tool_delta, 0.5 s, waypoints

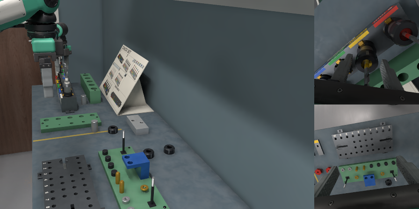R -266 234 671, 0 100 0, -40 0 92, 110. L -503 421 1502, 0 100 0, 47 0 88, 53. Base. Camera 568, 2 38 93, 100 -6 0

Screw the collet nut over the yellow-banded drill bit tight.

R500501500500501500500 L500500500500500488500 B500500500
